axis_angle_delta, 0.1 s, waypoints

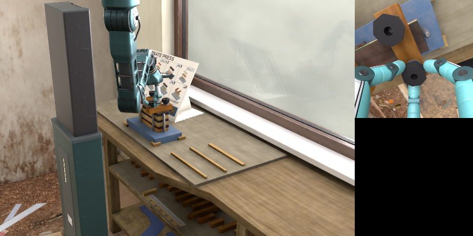R 337 269 196, 0 1 -100, -81 -59 -1, 32, tips 0 -23 153, 22 13 153, -21 12 153. Base. Camera -608 -1534 926, 48 80 -37, 86 -51 0

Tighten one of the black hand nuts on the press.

position: 0.1 0.0 -0.1; rotation: -0.01 0.04 -1.00 1.6; gripper: 1.4; thumb: 0.0 2.8 -1.7; index: -3.5 -2.1 -2.6; middle: 3.5 -2.1 -2.6
base: 0.0 0.0 0.0
